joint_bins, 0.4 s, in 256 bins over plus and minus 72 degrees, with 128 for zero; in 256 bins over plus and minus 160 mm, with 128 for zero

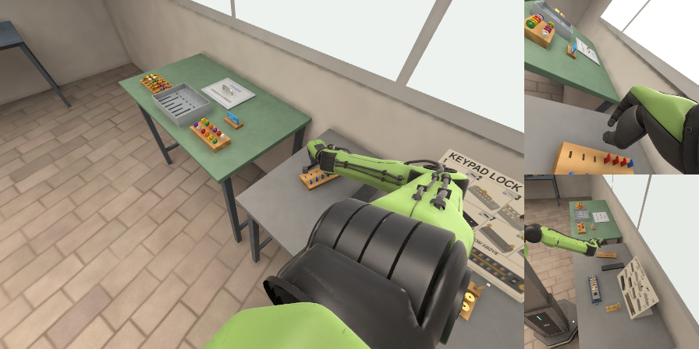R joints -24 62 81 -31 74, 384 -636 115, 13 -29 -95, 79 -55 28, 4, tips 15 33 124, 16 60 126, 6 44 74, -10 40 66. Torso joints 885. Base. Head -46 52. Camera 103 -55 784, 43 -45 -78, -72 -70 0

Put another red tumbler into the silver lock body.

143 122 113 117 133 9 128 128 128 128 128 128 128 128 128 128 128 128 128 128 128 128 128 128
